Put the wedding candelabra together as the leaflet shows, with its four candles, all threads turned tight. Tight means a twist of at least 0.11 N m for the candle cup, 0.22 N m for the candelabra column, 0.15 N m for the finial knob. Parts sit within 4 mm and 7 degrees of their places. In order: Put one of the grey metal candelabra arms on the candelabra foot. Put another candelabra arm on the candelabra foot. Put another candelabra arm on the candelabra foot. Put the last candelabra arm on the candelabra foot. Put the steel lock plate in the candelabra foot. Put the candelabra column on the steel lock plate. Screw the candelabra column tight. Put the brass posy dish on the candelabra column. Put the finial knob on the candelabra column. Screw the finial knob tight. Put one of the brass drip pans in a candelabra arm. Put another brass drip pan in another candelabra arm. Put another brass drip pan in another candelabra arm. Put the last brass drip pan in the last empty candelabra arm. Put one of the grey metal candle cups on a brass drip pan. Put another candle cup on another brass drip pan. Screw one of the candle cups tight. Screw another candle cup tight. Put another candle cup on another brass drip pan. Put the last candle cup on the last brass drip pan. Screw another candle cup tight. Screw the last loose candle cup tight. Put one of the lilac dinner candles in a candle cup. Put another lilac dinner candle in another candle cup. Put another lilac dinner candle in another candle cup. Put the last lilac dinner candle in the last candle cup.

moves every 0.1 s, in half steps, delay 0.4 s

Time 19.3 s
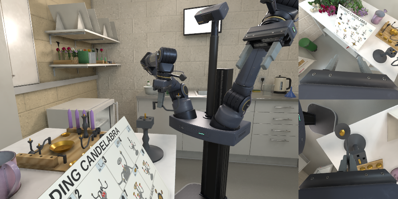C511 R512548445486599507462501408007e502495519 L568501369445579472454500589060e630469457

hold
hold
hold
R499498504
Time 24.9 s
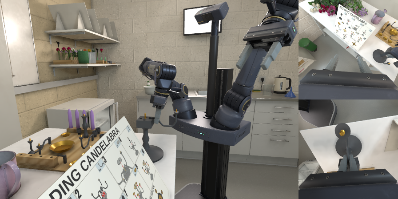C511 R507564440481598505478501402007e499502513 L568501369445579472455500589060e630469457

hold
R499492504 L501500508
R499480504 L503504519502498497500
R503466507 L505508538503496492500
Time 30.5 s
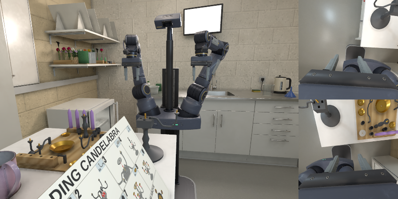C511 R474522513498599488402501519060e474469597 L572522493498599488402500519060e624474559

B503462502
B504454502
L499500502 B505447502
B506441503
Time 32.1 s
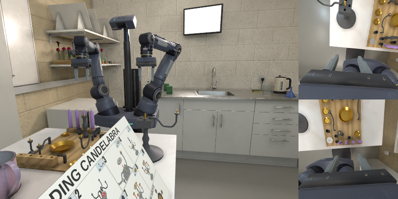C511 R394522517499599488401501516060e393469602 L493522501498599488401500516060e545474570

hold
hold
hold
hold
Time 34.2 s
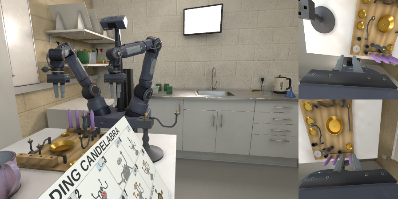C511 R372545491499600495401500516026e353473569 L451545487500600494401501514026e506467544

R480554435503500500500e481552426 L428556464
R483548444e486550436 L435550467502500501500
R487534462500500500500 L453534477502500501500
R493518478 L475518487
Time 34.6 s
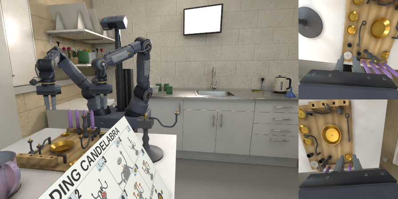C511 R367559475500600498401500516026e345483549 L434558478500600497401501514026e489471527

R499504492 L491506496
hold
L502498501500500500500
hold
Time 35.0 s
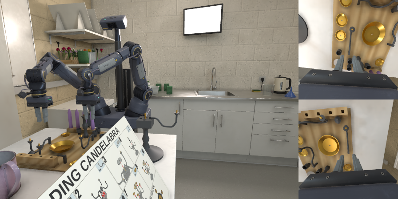C511 R363570462500600500401500516026e342492536 L420569471500600500401500513026e475479517

hold
hold
hold
R503498502 L505498503
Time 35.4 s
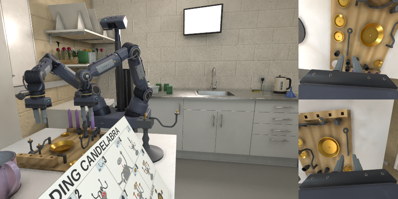C511 R362570461500600500401500516026e342493535 L418570470500600500401500513026e474480515

hold
R503496502
hold
R503498502 L503498502
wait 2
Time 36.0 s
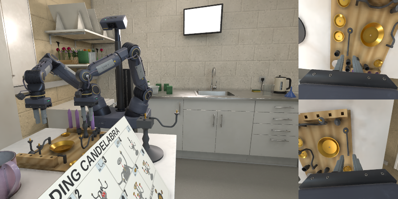C511 R362570461500600500401500516026e342493535 L418570470500600500401500513026e474480516

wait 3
R503506502 L502506501
R503516502502502501500 L500516503
R502532504 L502532504
R505544503 L502546504
R502552504 L502554504
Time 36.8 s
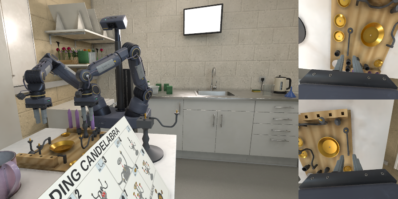C511 R363570461500600500401500516026e342493535 L419570470500600500401500513026e474480516

R502558504 L502558504
R502558501 L502558501
R503558502 L502560501
R502556501e490528483 L502558501
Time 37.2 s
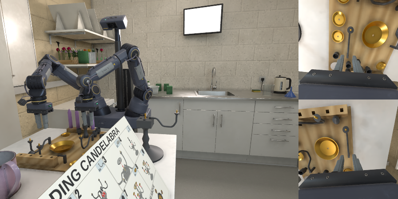C511 R363578461500600501401500517026e342495533 L419579470500600500401500513026e473481514

R502550501e490528483 L502550501
R503536502e494520488 L502534501
R502520504 L502522504
R500508503
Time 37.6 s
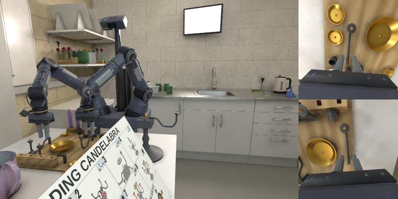C511 R363592462500600501401500517026e341500529 L419592470500600500401500513026e469486510

hold
R502498501 L502498501
R503498502500500500474 L502498501500500500474
hold
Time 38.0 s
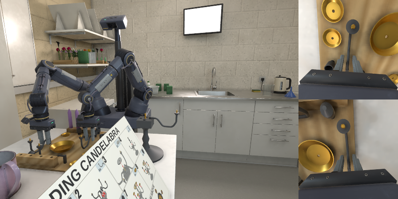C511 R363599462500600501401500517026e339504527 L419599471500600500401500513026e466489507

R502498501
hold
hold
L502500501
hold
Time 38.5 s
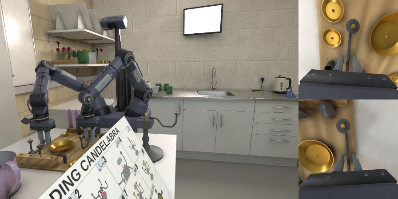C511 R363599462500600501401500517018e339504527 L419599471500600500401500513020e466489507

hold
R502486501 L502488501
R502474504 L504474501
R506458509 L512458496
R509446518 L522448489
R512434532497500500500 L542442475
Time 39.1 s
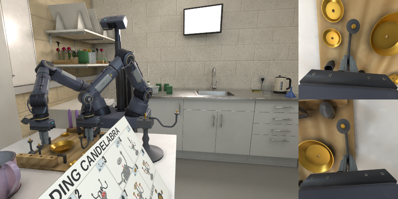C511 R363599462500600501401500517007e339504527 L419599471500600500401500513007e466489507

R517426549496500502500 L560438464500502500500
R519420560496500502500 L574436457500504500500
R521420564497498500500e510448570 L577436456500504500500
R523420565497498500500 L576438453503504500500
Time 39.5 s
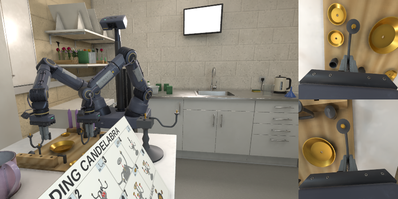C511 R364591463500600501401500517007e340499530 L421591469500600500401500513007e470486509

R521422564497500500500 L574438454
R521420564496500499500 L576438453500502500500
R522418566 L578436454500504500500
R522420566497500500500 L578440454
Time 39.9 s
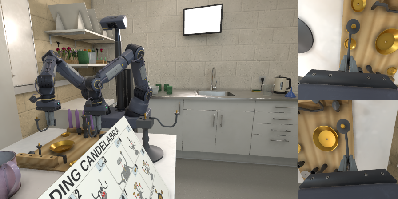C511 R367575475499600497401499516007e342487545 L435578460500600501401500515007e482482511

R520420565497500500500 L579444450501504498500
R520420565497500500500 L581450450
R522418566497500500500 L584456449500504500500
R522418566497500500500 L588466447500504500500
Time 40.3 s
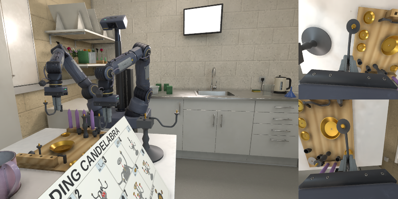C511 R371558489499600494401500516007e349476563 L451565450500600502402499517007e491480512

R522418566496498499500 L589474445
R519428557 L581484450501502498500
R515436552497500500500 L574490454
R511454537e535504537 L550496467498502499500
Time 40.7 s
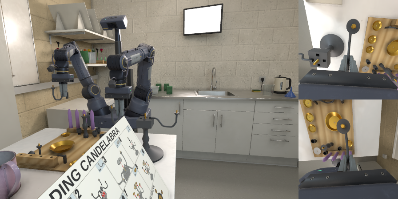C511 R376541502498600491401500516007e362469583 L469554439500600503402499520007e496482510

R507470525 L530498482498502499500
L515498493
R499494504
hold
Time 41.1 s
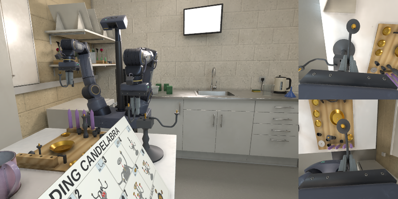C511 R380526515498599489401500516007e375468600 L487550428500600504402500522007e499490502

hold
hold
hold
R498500503 L498498503
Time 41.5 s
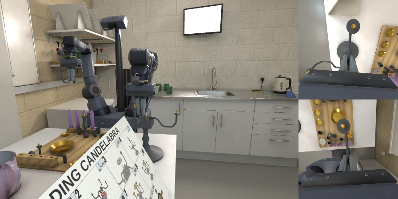C511 R381522518498599489401500516007e378468603 L491550425501600504403500523007e500492500

hold
hold
L499498502
hold
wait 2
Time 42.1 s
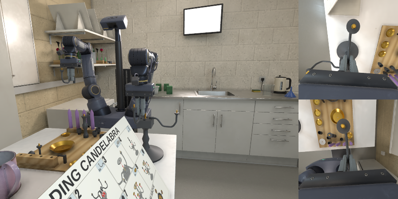C511 R380522518498599489401500516007e378468603 L491550425501600504403500523007e500492501

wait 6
L501498506
L501500508
L503502509
L502504511
L504504512500498500500
L504502512
L502502511
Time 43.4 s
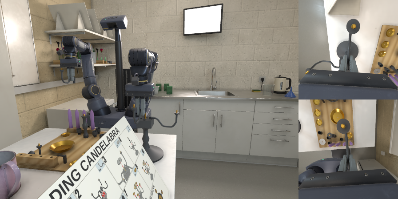C511 R380522518498599489401500516007e378468603 L491550426501600504403500523007e500491501

L502504511
L503504509499498502500
L503504509
L501506508
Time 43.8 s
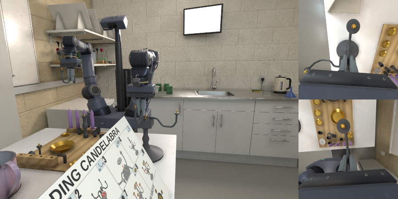C511 R380522518498599489401500516007e378468603 L492551428501600504402500522007e501489503

L500508507
L500508503
L500508503
L500510503
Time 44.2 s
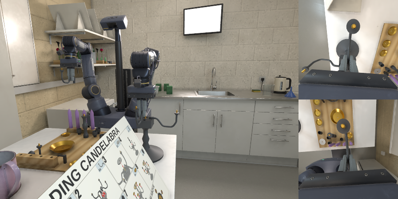C511 R380522518498599489401500516007e378468603 L492553429500600504402500521007e503488505

L500508503
L499508502500500500500
L499508502
L500510503
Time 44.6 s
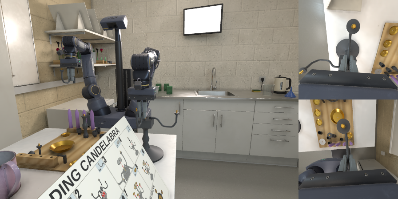C511 R380522518498599489401500516007e378468603 L492555430500600504402500521007e503488505

L500510503
L500508503
L499508502
L499508502
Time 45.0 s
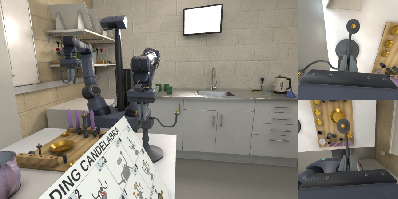C511 R380522518498599489401500516007e378468603 L492557430500600504402499521007e503488504

L500508503
L500508503
L500508503
L499510502
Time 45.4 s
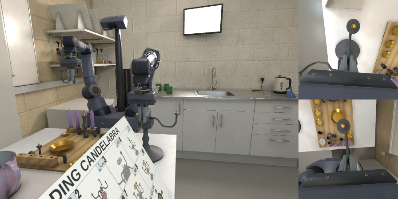C511 R380522518498599489401500516007e378468603 L492560430500600504402499521007e503489504

L499508502
L500504503
L500502503
hold
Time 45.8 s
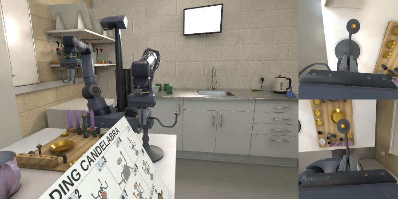C511 R380522518498599489401500516007e378468603 L492562430500600504402499521007e503489504

L500498503
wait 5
L499498502500500500519
hold
hold
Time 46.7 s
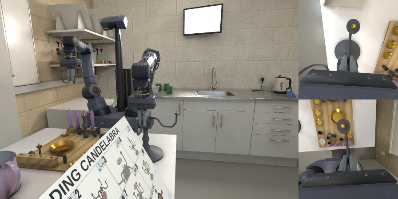C511 R380522518498599489401500516007e378468603 L492564430500600504402499521007e503489504

hold
hold
hold
hold
L502490501
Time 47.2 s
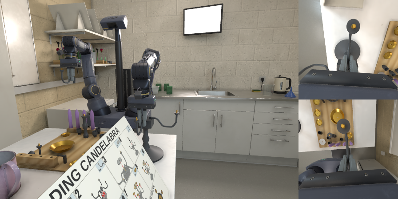C511 R381522518498599489401500516007e378468603 L492564430500600504402499521011e503489503

L500478503
L500462507
L498454513500500500534
L493446534497500500500
L489442558
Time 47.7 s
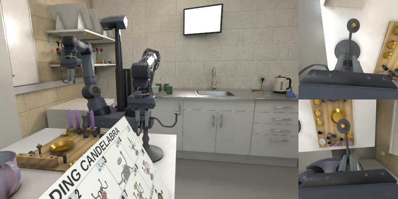C511 R380522518498599489401500516007e378468603 L492563430500600504402499521026e503489504

L487440579494498501500
L485440587494496501500
L485440592494498501500
L485440592494498501500
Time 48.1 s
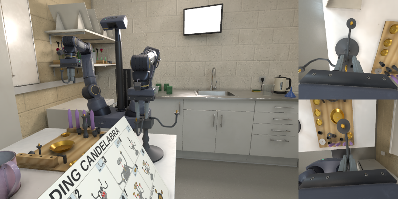C511 R380522518498599489401500516007e378468603 L492554433500600503402499521026e504485508

L484442589494498501500
L482442592496498502500
L482446595496498502500
L484454596496498499500
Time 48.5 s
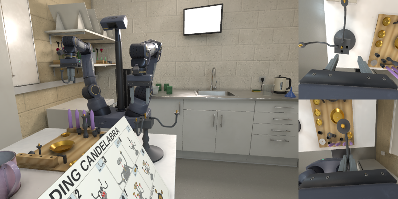C511 R380522518498599489401500516007e378468603 L488541451500600499402500519060e508474527

L483462598496498499500
L483468601496498502500
L483476598496498502500
L484486593497498500500
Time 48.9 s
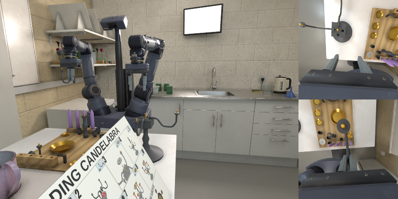C511 R380522518498599489401500516007e378468603 L485529470499600494402500518060e514469547

L488494570497498500500
L492496546
L494498523
hold
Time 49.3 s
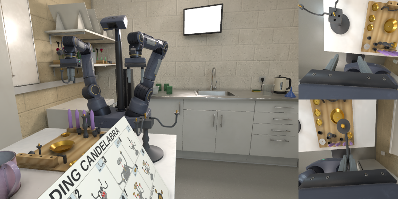C511 R380522518498599489401500516007e378468602 L481522491498599490401500516060e521470565

hold
hold
hold
hold
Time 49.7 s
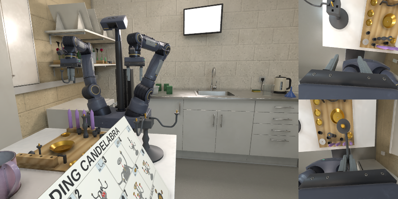C511 R381522518498599489401500516007e378468603 L479522502498599488401500515060e525472572

B499502503
B494511514
B486523531
B480533545
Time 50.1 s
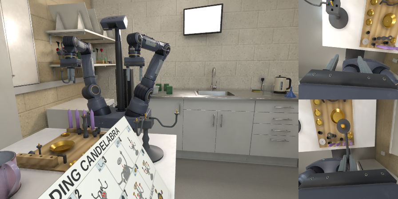C511 R380522518498599489401500516007e378468603 L479522502498599489401500515060e525472572

B478536549
B482530540
B489518524
B498510514
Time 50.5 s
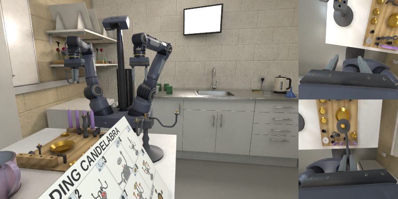C511 R391522517499599489400500510007e382468602 L490522507499599489400500509060e531472578

B504516521
B508531536
B509544549
B510548554
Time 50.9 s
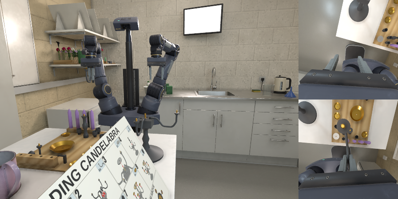C511 R412522518499599488400499499007e394468600 L511522519500599488400499499060e544472594

L505500503 B509543549
B507532537
B503517520
hold
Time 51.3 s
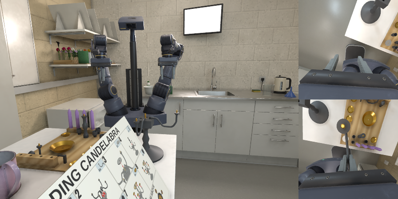C511 R435522509501599489401500488007e406468591 L534522521501599489401500487060e556472600

hold
hold
hold
hold
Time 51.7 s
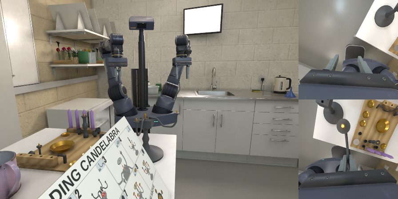C511 R455522505502599489402499478007e421468583 L553522526502599489402499478060e569472608

hold
hold
R506502495500488500500
R516508487500474500500
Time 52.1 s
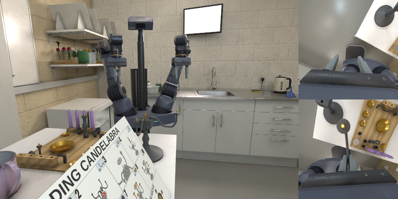C511 R454522505502599489402500479007e420468583 L552522526502599489402500478060e569472608

R527516475502456501500
R536522466503440502500
R542524461503432502500
R546526459503426502500
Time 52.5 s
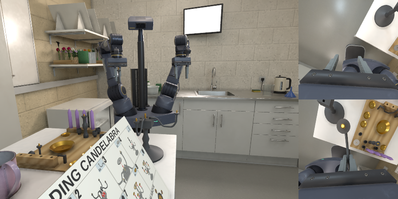C511 R455523504503599489404500472007e420468582 L552522527502599489402500478060e569472608

R545524460502426501500
R543524459502426501500
R542526461500428503500
R542526461500430503500
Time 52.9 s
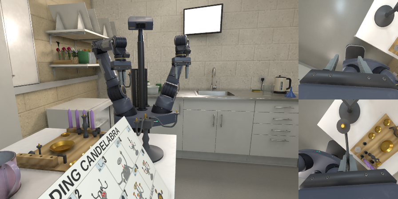C511 R463528496505600494426500433007e414468566 L552522526502599489402500478060e569472608

R542524461499428504500e507534400
R542524461499426504500
R543524459499428504500
R543524459498428503500
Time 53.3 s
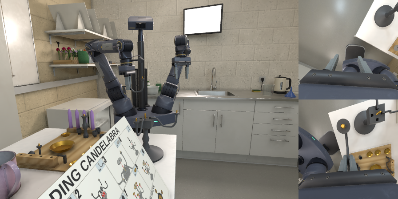C511 R473534487505600499473500404007e412472543 L552522526502599489402500478060e569472608

R542526461498428503500
R540526460498426503500
R541524458496428502500
R543524456496426502500
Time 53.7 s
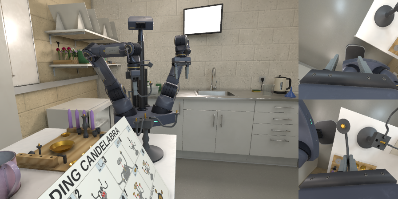C511 R483539478502600501528500404007e415480522 L552522526502599489402500478060e569472608

R543524459496428502500
R538522463496434502500e535542456
R529516472494448501500
R520510482496466499500
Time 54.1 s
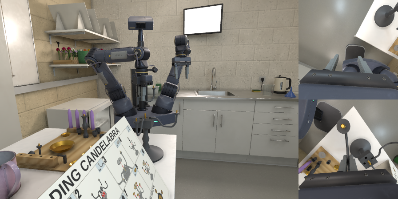C511 R492545469499600499574500433007e423488508 L552522526502599489402500478060e569472609

R507502493498484499500
R500500500
hold
hold
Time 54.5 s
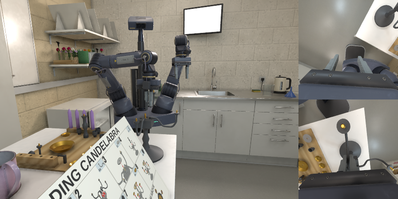C511 R500550461498600496596501471007e430496499 L552522526502599489402500478060e569473609

hold
hold
hold
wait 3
R499498502
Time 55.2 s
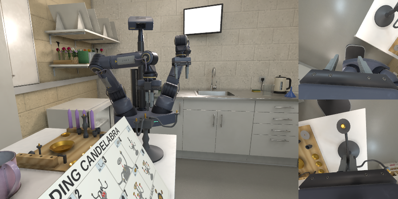C511 R500550460499600496597500475007e431497498 L552522526502599489402500478060e569473609

R498500499
R495502497
R495504494500498500500
R495504494
R495504494500498500500
R495502494
R495502494500498500500
R496504495
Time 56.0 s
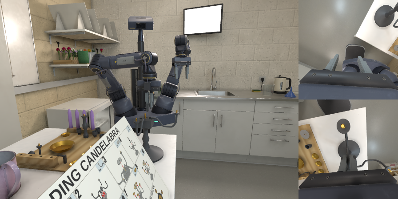C511 R500551459499600496597500476007e431498498 L552522526502599489402500478060e569473609

R496504495500498500500
R495504497
R495506497
R498508499
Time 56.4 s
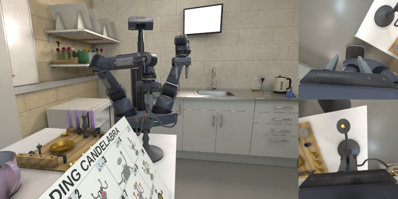C511 R499552457499600496597500477007e431499497 L552522526502599489402500478060e569473609

R499510502
R499510502
R499510502
R499508502
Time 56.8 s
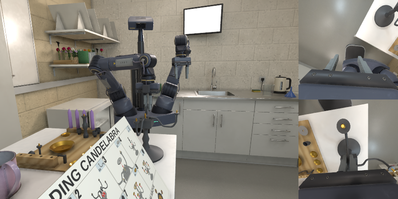C511 R498553456499600496597500478007e430499496 L552522526502599489402500478060e569473609

R499508502
R499508502
R498510503
R498510503
